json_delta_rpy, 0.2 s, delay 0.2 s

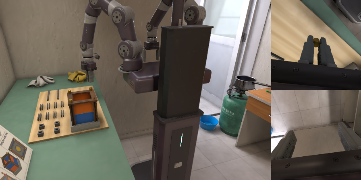R 345 -62 213, 0 0 -100, 0 100 0, 94. L 301 381 125, 1 0 -100, -87 -50 -1, 15. Base. Camera -858 496 563, 86 -31 -41, -34 -94 1

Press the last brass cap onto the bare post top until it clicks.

{"left": {"position": {"x": -44.0, "y": 4.3, "z": 15.4}, "grip": 0.00}}
